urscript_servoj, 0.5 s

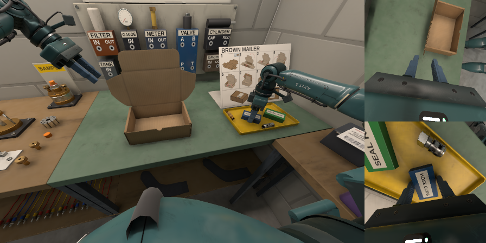R joints 84 68 -83 85 -93 91 -30, 478 -443 20, 0 0 -100, -73 69 0, 57. L joints 105 31 -86 48 -58 95 -68, 600 195 221, 2 -53 -85, -100 1 -3, 34. Torso joints 282. Base. Head -13 42. Camera 111 -18 396, 72 -16 -67, -22 -98 0
servoj([1.4624, 1.1820, -1.4533, 1.4750, -1.6168, 1.5893, -0.5244]) # right
rq_move(122) # right
servoj([1.8240, 0.5402, -1.4946, 0.8293, -1.0171, 1.6537, -1.1867]) # left
rq_move(177) # left
set_torso([0.282])
set_base([0.000, 0.000, 0.0000])
set_head([-0.2191, 0.7399])

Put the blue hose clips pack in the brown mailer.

servoj([1.4622, 1.1805, -1.4531, 1.4734, -1.6171, 1.5894, -0.5250]) # right
rq_move(136) # right
set_base([0.000, 0.000, 0.0001])
